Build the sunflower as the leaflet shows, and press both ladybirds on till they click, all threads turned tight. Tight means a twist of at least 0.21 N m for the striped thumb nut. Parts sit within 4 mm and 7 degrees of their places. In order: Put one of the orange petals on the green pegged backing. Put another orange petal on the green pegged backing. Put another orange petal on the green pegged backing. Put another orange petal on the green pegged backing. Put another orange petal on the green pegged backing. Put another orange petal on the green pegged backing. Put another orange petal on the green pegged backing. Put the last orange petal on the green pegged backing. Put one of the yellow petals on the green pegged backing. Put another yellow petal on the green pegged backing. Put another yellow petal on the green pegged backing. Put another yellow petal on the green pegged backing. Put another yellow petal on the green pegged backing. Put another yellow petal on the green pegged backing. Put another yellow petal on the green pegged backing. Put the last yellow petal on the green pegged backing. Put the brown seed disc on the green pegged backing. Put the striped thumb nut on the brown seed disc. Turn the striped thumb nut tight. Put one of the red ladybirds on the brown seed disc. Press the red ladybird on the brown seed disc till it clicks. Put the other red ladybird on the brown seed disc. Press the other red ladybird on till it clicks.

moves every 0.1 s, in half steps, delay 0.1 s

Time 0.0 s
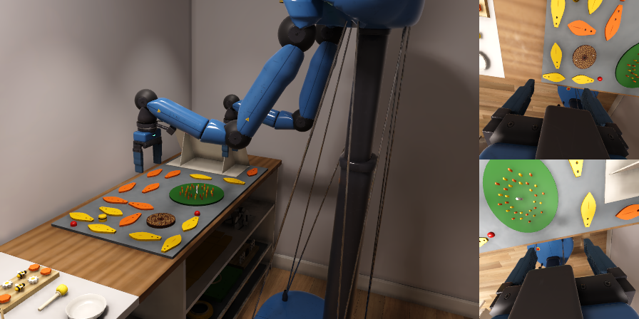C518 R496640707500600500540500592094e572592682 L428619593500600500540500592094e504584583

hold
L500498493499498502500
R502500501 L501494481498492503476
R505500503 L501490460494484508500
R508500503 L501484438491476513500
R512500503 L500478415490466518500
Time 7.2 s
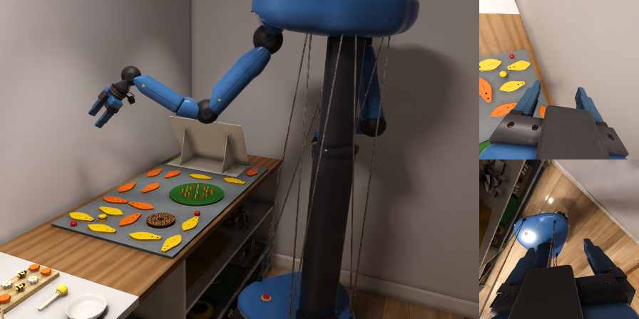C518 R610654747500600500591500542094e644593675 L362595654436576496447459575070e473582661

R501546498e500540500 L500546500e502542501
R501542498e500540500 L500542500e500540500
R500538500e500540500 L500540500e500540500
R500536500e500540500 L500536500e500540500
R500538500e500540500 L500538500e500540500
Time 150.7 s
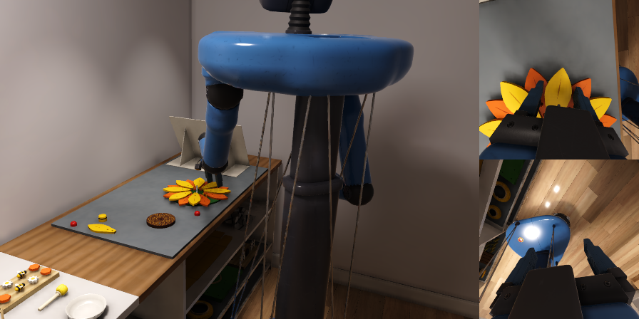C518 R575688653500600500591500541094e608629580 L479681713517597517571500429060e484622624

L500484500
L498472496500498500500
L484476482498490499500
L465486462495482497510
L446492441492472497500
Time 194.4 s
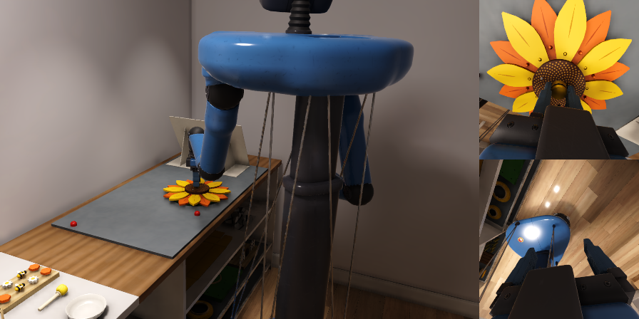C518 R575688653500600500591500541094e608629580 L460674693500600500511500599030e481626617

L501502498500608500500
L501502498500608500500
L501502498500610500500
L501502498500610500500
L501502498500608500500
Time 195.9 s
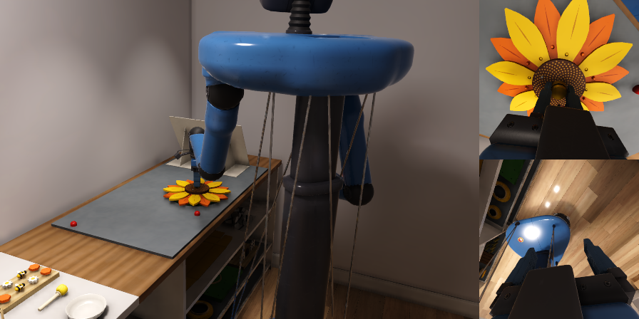C518 R576688653500600500591500541094e608629580 L460675693500600500495500400030e481626617

L498502499500608500500
L498502499500608500500
L498502499500606500500
L498502499500572500500
L498502499500528500500
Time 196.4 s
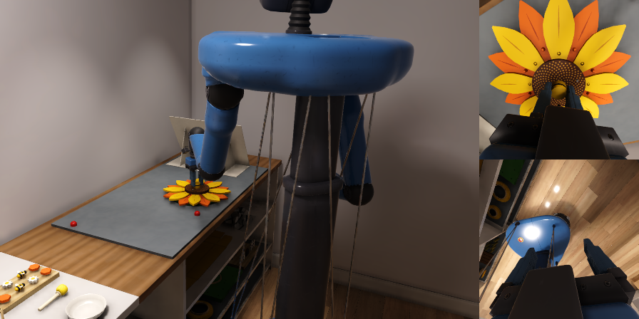C518 R575688653500600500591500541094e608629580 L460675693500600500414500449030e481626616

hold
hold
L500502500500500500510
hold
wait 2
L499500502
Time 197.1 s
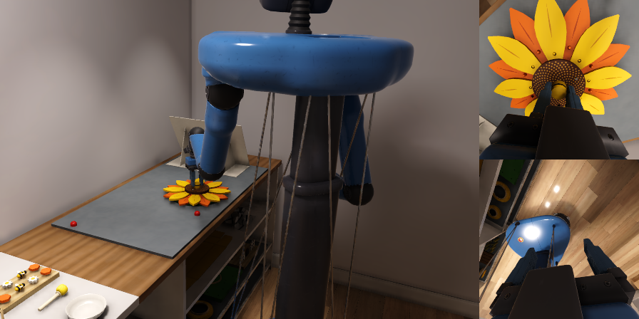C518 R575688653500600500591500541094e608629580 L460675693500600500411500455037e481626616

hold
L500498500500482500500
L501498498500440500500
L500498500500406500500
L500498500500394500500
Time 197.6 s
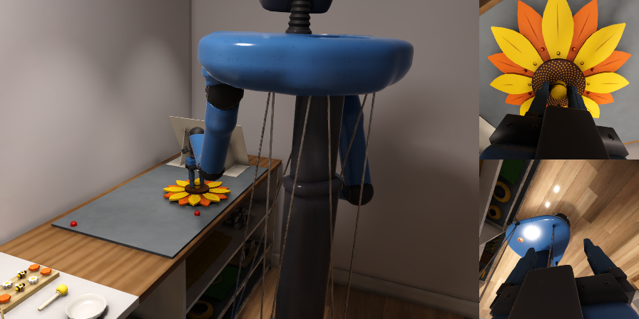C518 R575688653500600500591500541094e608629580 L460675693500600500422500437040e481626616

L500498500500392500500
L500500500499390502500
L500500500499392502500
L500500500500392500500
L500498500500390500500
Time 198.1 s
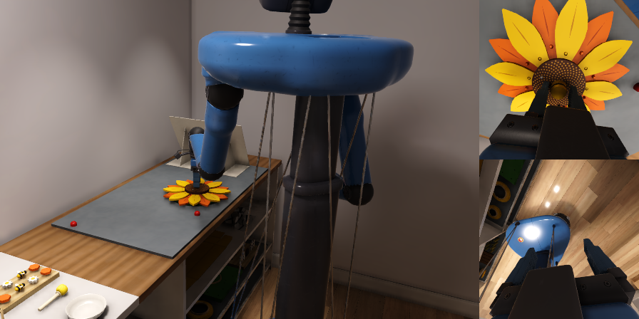C518 R575688653500600500591500541094e608629580 L460675693500600499513499401040e481626617

L500500500500390500500
L500500500500392500500
L500500500500392500500
L500498500500392500500
L500498500500392500500
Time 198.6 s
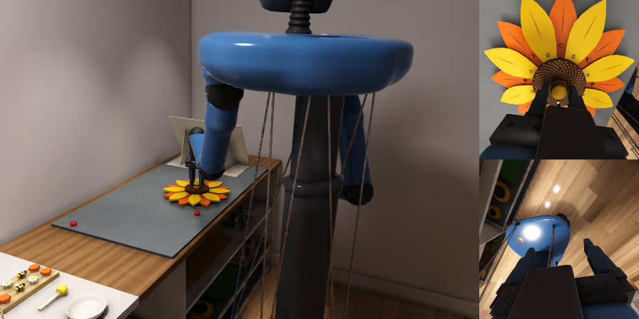C518 R575688653500600500591500541094e608629580 L460675693500600500592500460040e481626617

L500500500500392500500
L500500500500392500500
L501500498500392500500
L501500498500392500500
L500500500500392500500
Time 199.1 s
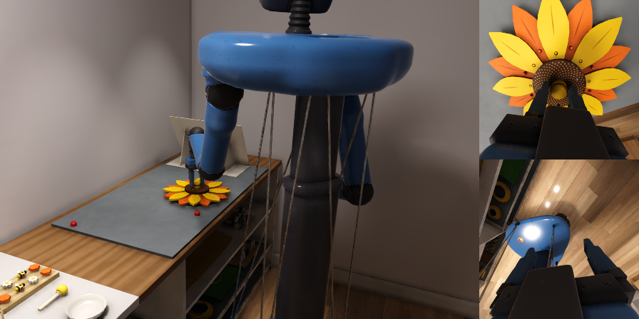C518 R575688653500600500591500541094e608629580 L460675693500600500587500549040e481626616

L500500500500392500500
L500498500500392500500
L500498500500392500500
L500500500500392500500
L500500500500390500500
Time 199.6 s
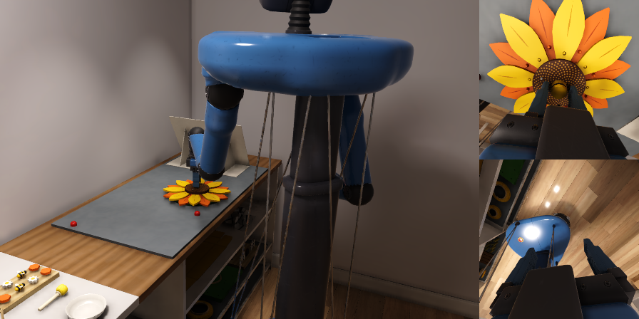C518 R575688653500600500591500541094e608629580 L460675693500600500493500600040e481626616

L500500500500390500500
L500500500500392500500
L500500500500392500500
L500498500500392500500
L500498500500410500500
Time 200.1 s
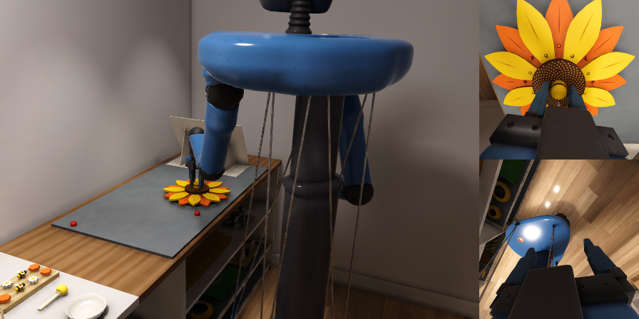C518 R575688653500600500591500541094e608629580 L460675693500600500411500545040e481626616

L500500500500450500500
hold
hold
L500498500500500500480
hold
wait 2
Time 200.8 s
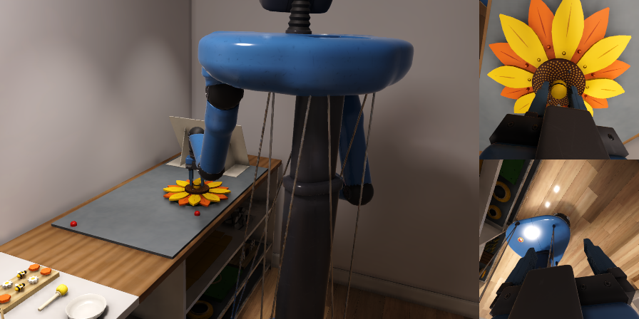C518 R575688653500600500591500541094e608629580 L460675693500600500400500504040e481626616

hold
hold
L498500499499518502500
L498502499500560500500
L498502499500594500500
